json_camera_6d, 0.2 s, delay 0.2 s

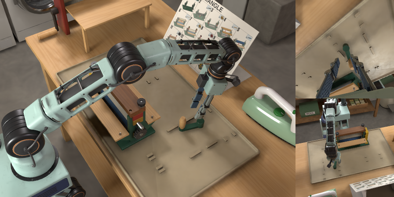R 185 39 1321, -25 68 69, 23 73 -64, 42. Base. Camera 1112, 0 -66 -75
{"arm": {"position": [0.185, 0.039, 1.321], "rotation": [0.940, 0.005, 0.341, 0.227, 0.735, -0.639], "gripper": 0.042}, "base": [0.000, 0.000, 0.000]}

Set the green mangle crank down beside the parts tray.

{"arm": {"position": [0.207, 0.056, 1.328], "rotation": [0.925, -0.028, 0.378, 0.280, 0.725, -0.629], "gripper": 0.042}, "base": [0.000, 0.000, 0.000]}
